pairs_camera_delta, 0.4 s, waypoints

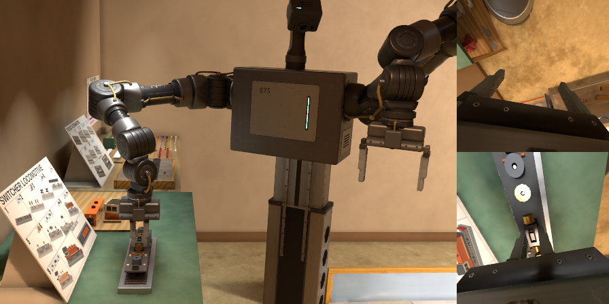R -251 254 1325, -4 98 21, 99 2 12, 21. L 350 61 1015, -4 98 21, 89 13 -44, 110. Base. Camera 605, 4 -98 -21

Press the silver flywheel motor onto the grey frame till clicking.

R: position x=+0 y=+1 z=+0 rotation rx=+0.1 ry=+0.0 rz=+0.0 grip=+11 | L: position x=+1 y=+0 z=+0 | base forward=+0 left=+0 turn_left=+0.0
